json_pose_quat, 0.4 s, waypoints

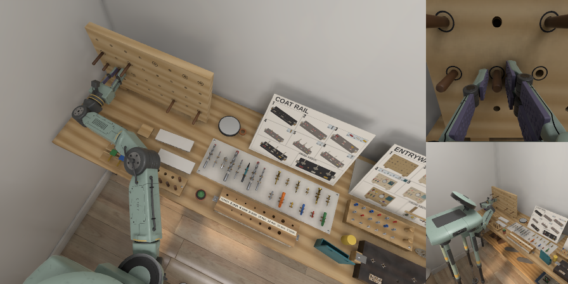R 856 524 179, 100 2 1, 2 -100 0, 25. Base. Camera 358 -109 1100, 39 12 -92, 43 -90 7
{"arm": {"position": [0.856, 0.524, 0.179], "rotation": [0.006, -0.705, -0.005, -0.709], "gripper": 0.025}, "base": [0.000, 0.000, 0.000]}

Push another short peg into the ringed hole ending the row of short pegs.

{"arm": {"position": [0.846, 0.525, 0.179], "rotation": [0.007, -0.705, -0.005, -0.709], "gripper": 0.026}}
